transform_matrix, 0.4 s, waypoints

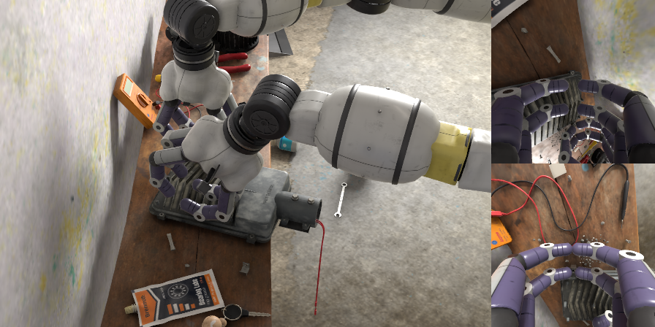R 1074 -305 20, 1 -1 -100, -81 58 -1, 0, tips 29 -13 210, 29 11 209, -29 16 212, -29 -16 211. L 1159 -135 63, 46 -37 -81, 63 -50 59, 18, tips 29 22 211, 29 -22 211, -29 -22 211, -29 22 211. Camera 1302 827 1035, -21 -70 -68, -95 30 -2
right matrix: -0.585 -0.811 0.008 1.074 -0.811 0.585 -0.010 -0.305 0.003 -0.012 -1.000 0.020; gripper: 0.000; thumb: 0.029 -0.013 0.210; index: 0.029 0.011 0.209; middle: -0.029 0.016 0.212; ring: -0.029 -0.016 0.211
left matrix: 0.625 0.632 0.457 1.159 0.780 -0.504 -0.371 -0.135 -0.004 0.589 -0.808 0.063; gripper: 0.018; thumb: 0.029 0.022 0.211; index: 0.029 -0.022 0.211; middle: -0.029 -0.022 0.211; ring: -0.029 0.022 0.211

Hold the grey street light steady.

right matrix: -0.584 -0.811 0.009 1.076 -0.811 0.584 -0.007 -0.303 0.001 -0.011 -1.000 0.020; thumb: 0.029 -0.009 0.207; index: 0.029 0.003 0.205; middle: -0.029 0.005 0.205; ring: -0.029 -0.005 0.205
left matrix: 0.618 0.633 0.466 1.160 0.786 -0.498 -0.366 -0.137 0.001 0.592 -0.806 0.059; thumb: 0.029 0.022 0.210; middle: -0.029 -0.025 0.212
